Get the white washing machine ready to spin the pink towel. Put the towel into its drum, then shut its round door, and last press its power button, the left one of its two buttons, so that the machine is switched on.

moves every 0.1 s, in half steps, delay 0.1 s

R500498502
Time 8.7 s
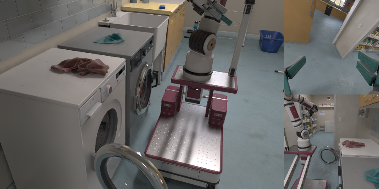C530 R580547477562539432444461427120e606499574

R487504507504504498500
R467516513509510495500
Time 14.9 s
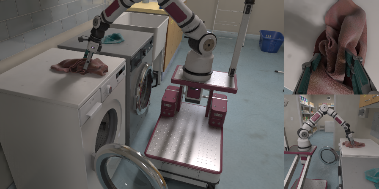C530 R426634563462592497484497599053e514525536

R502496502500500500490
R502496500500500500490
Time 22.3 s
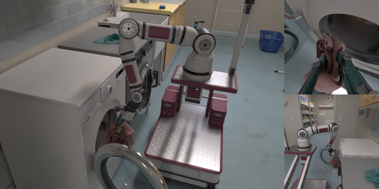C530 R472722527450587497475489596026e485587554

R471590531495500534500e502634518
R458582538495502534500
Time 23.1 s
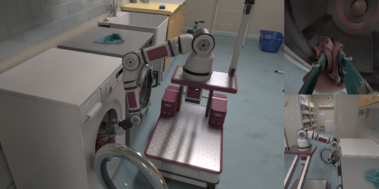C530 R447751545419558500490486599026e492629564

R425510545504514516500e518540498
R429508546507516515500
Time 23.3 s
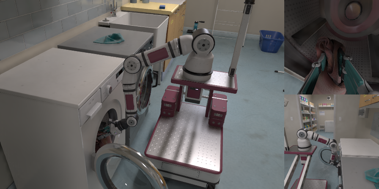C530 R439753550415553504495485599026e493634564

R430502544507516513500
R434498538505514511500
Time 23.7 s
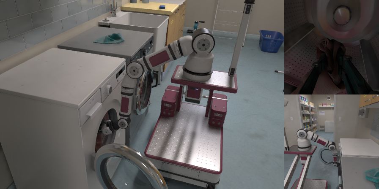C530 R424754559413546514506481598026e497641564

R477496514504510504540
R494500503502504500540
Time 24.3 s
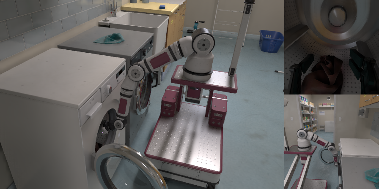C530 R421755561413545519510479597090e498643563

hold
hold
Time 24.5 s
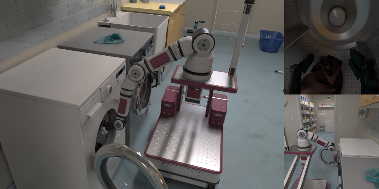C530 R421755561413545519510479597090e498643563

R502496500
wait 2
R507506495497500494500
R511518489493500487500
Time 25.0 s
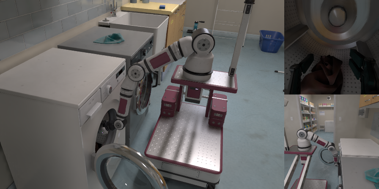C530 R421755561413546519510480597090e498643563

R513522487493500485500
R515522485491500485500
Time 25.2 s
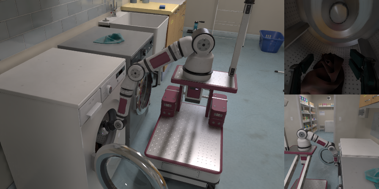C530 R423758559416551517509482598090e498643563

R524514482492500483500
R536502481491498485500
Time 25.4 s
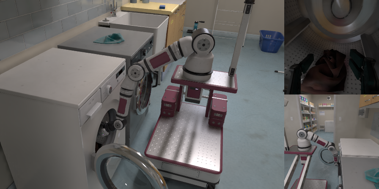C530 R425760558419556516508484598090e497641563

R560484477491496487500
R581468473493496489500
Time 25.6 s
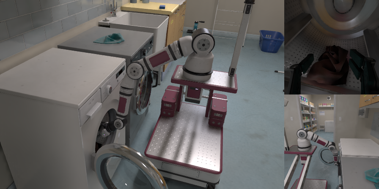C530 R429760555422561513507487599090e495637565

R589458472497500494500e475446508
R591460474e482462496
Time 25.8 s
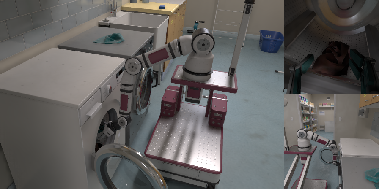C530 R439756552424564511505489599090e492630566

R593460474502502500500
R591460476504504502500
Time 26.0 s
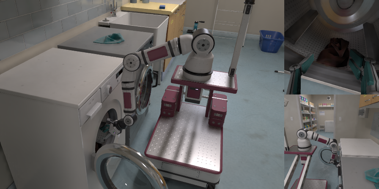C530 R449752549424565512506489599090e491627566

R591462476504504502500
R582464478504504502500
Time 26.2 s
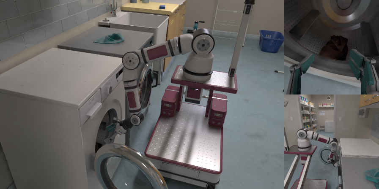C530 R459748547424564514507488599090e490626565

R566470482504504502500
R547478490504502502500
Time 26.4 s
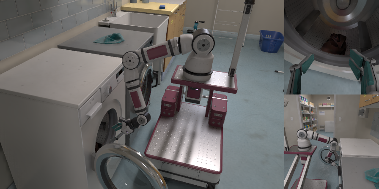C530 R467744544424564515509487599090e490626564

R527486494502502502500
hold
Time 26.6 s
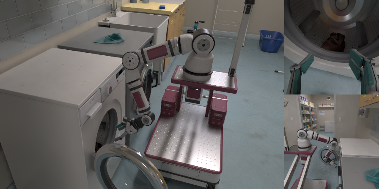C530 R472743543424563517509486598090e490626563

hold
hold
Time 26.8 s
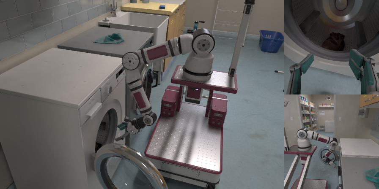C530 R472743543424563517510486598090e490627563

R504480482502506496460
R508460463503514490460
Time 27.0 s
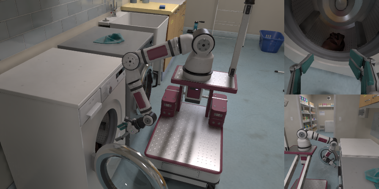C530 R472742543424563518511485598090e490625562

R509444447501522486460
R510432433501528484460
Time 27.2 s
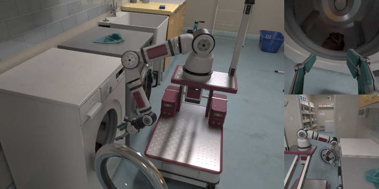C530 R473737538428566523517484597056e488621560

R511426425501528484460
R511422425499526484465
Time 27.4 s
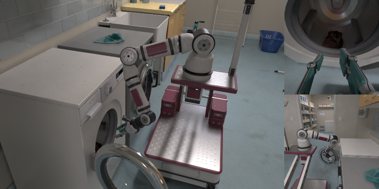C530 R474730530436570531526482595024e487616556

R511424427499526484500
R509424425498526484500
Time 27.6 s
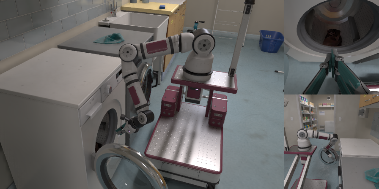C530 R475721522443574537534480592000e486610552

R505424424496524484500
R503422424495522486500
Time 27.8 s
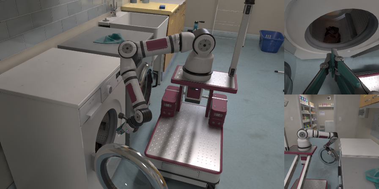C530 R476713513452577541542479588000e485606549

R501422424495520487500
R499424426495516489500
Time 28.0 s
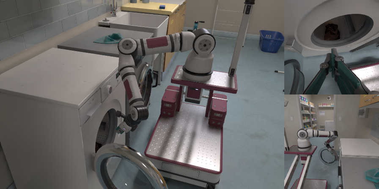C530 R476705505459580543547478585000e485602545

R493422427497512492500e503472464
R487426424497508494500e506476460
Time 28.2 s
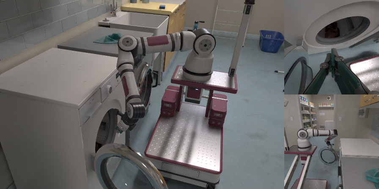C530 R475697496465583544551478583000e486598541

R483430420e509476451
R488438416498502498500
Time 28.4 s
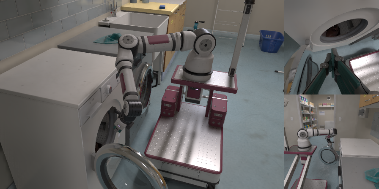C530 R473689488468584544553477582000e487595536

R493450407498502498500
R497462401496500498500
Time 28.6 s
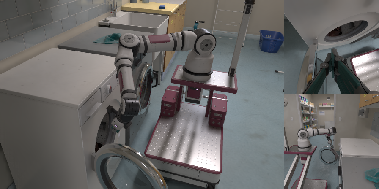C530 R472683478470585544554477581000e489594528

R503476398498500498500e532510417
R508486396498500498500e539520409
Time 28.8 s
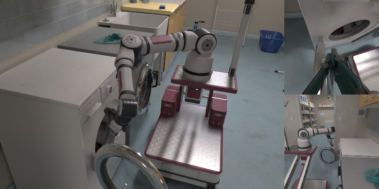C530 R472680466471585543553477581000e492594518

R511498399498500498500e547524408
R514504397e559528403
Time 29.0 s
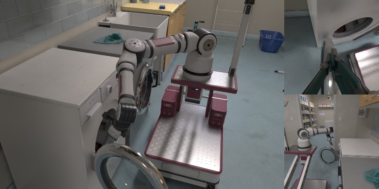C530 R472679455472586543554477581000e497597508

R515514399498502500500
R520526410
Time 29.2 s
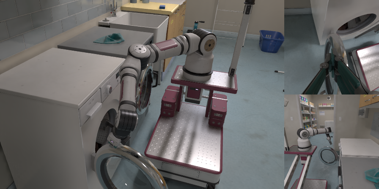C530 R474680443473586543554476581000e506601496

R527540466498500500500
R534548521
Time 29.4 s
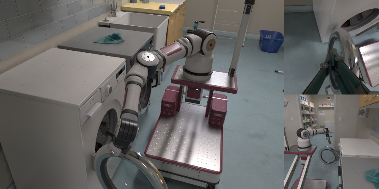C530 R477684435474586543554476580000e511605490

R534534545
R538514542498498500500
